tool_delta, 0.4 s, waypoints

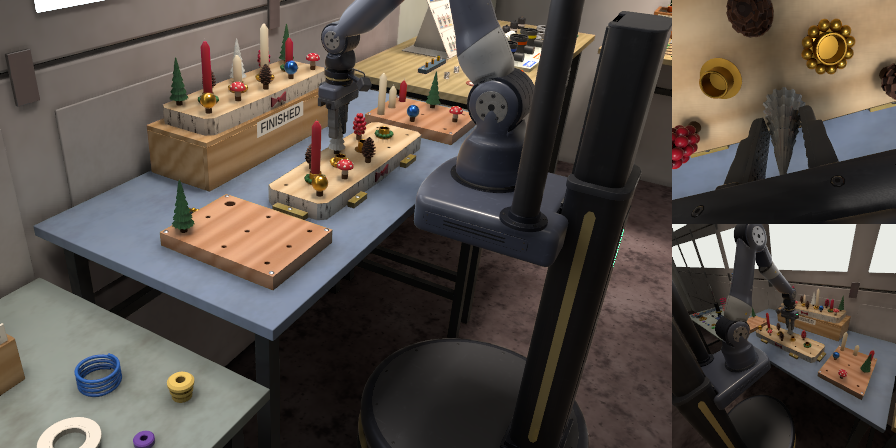R 25 582 1481, 1 100 0, -52 0 -86, 30. Base. Camera 680, 2 49 87, 100 -4 0

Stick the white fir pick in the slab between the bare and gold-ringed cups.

R500500500499499500513 B500500500
